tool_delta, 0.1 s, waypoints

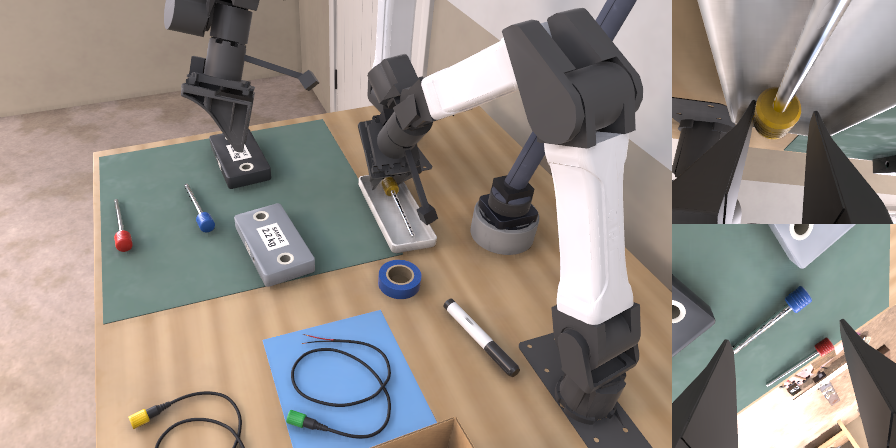R -152 499 784, -22 89 -41, 10 -40 -91, 75. L 83 606 813, -19 78 59, -96 -3 -27, 38. Camera 624, 0 65 76, 100 0 0

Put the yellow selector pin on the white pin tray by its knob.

R501500501500500500500 L502500500500499500499
